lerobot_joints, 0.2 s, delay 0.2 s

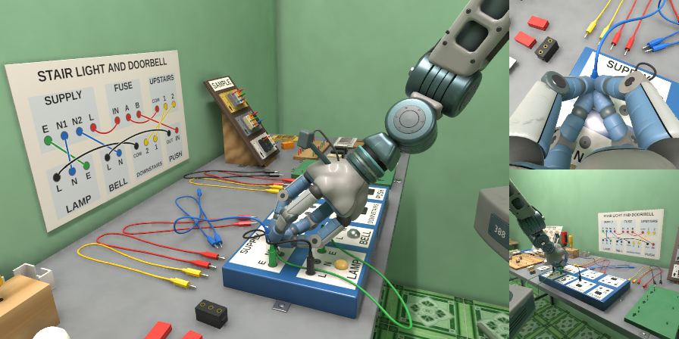R joints -67 121 27 131 -33 -15 93, 519 -88 87, 75 -13 -65, -58 -62 -54, 1, tips 0 -12 158, 13 0 159, 0 8 157, -9 0 157. Torso joints 571. Base. Camera 651 449 396, -16 -93 -33, -98 18 -5
{"j1.pos": -67.1, "j2.pos": 121.1, "j3.pos": 27.0, "j4.pos": 131.4, "j5.pos": -33.0, "j6.pos": -15.3, "j7.pos": 93.0, "grip.pos": 1, "thumb_x.pos": 0.0, "thumb_y.pos": -11.7, "thumb_z.pos": 158.2, "index_x.pos": 12.7, "index_y.pos": 0.0, "index_z.pos": 158.9, "middle_x.pos": 0.0, "middle_y.pos": 8.3, "middle_z.pos": 156.9, "ring_x.pos": -9.2, "ring_y.pos": 0.0, "ring_z.pos": 156.8, "t1.pos": 570.8, "forward.pos": 0.0, "left.pos": 0.0, "turn_left.pos": 0.0}

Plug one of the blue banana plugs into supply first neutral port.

{"j1.pos": -65.2, "j2.pos": 121.9, "j3.pos": 30.6, "j4.pos": 129.1, "j5.pos": -34.8, "j6.pos": -14.4, "j7.pos": 89.8, "grip.pos": 0, "thumb_x.pos": 0.0, "thumb_y.pos": 6.3, "thumb_z.pos": 148.3, "index_x.pos": -11.9, "index_y.pos": 0.0, "index_z.pos": 143.4, "middle_x.pos": 0.0, "middle_y.pos": -11.7, "middle_z.pos": 144.0, "ring_x.pos": 11.1, "ring_y.pos": 0.0, "ring_z.pos": 143.9, "t1.pos": 570.6, "forward.pos": 0.1, "left.pos": 0.0, "turn_left.pos": 0.0}
